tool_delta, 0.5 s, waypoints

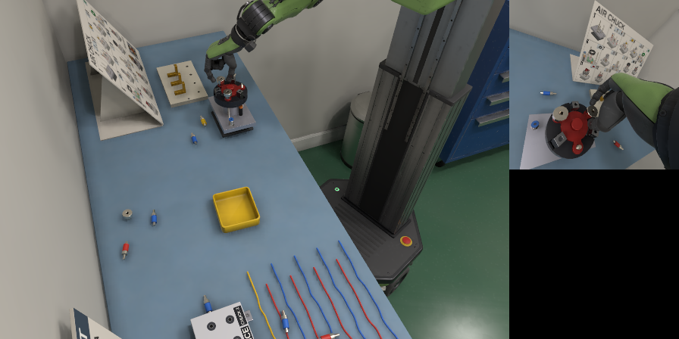R -94 778 1028, -1 100 -2, -98 0 21, 15, tips 9 26 124, 21 68 125, 6 45 69, -10 42 62. Base. Camera 927, 0 76 66, 100 -1 0

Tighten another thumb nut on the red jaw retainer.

R500500500500500500485t498518499i504482498m500500499r500500500 B500500500
